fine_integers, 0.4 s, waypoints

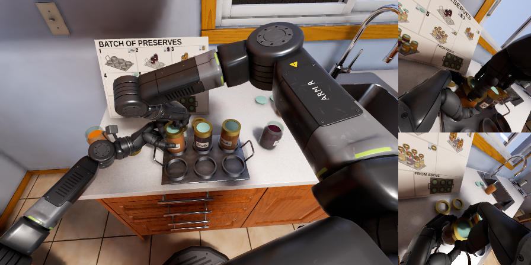R 473 -86 109, 0 1 -100, 37 -93 0, 54, tips 14 10 124, 23 79 125, 6 80 125, -11 43 56, -22 41 51. L 471 -81 70, -35 -89 -28, -93 36 1, 59, tips 15 -10 124, 24 -84 126, 6 -85 125, -10 -43 56, -22 -42 51. Base. Head -20 50. Camera 65 -27 565, 61 -22 -76, -34 -94 0
47259,-8649,10906,-30806,-5876,-79,5427,1358,1015,12441,2350,7900,12537,588,7983,12513,-1058,4277,5616,-2203,4150,5064,47139,-8058,7014,10969,-15954,8176,5905,1476,-1047,12437,2383,-8445,12564,634,-8458,12538,-996,-4291,5618,-2176,-4166,5085,0,0,0,-3508,8682

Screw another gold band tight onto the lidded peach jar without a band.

47157,-8669,10797,-31293,2539,72,3996,1897,4521,11645,2223,6512,12337,565,5982,11924,-987,4220,5585,-2145,4110,5150,47097,-8072,7002,10969,-15962,8184,4467,1647,-4537,11650,2181,-6610,12358,595,-6607,12142,-1007,-4316,5609,-2137,-4167,5078,-33,-16,-3,-3504,8683
